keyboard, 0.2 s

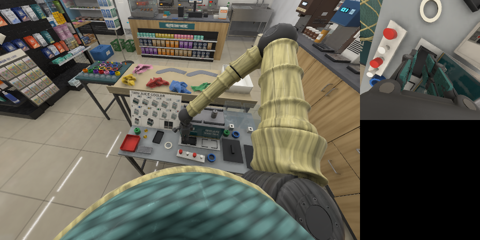R 34 747 460, 0 100 1, -9 -1 100, 24. Base. Head -21 50. Camera 851, 0 77 64, 100 0 0

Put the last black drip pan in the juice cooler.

> a18 r9 w5 q8
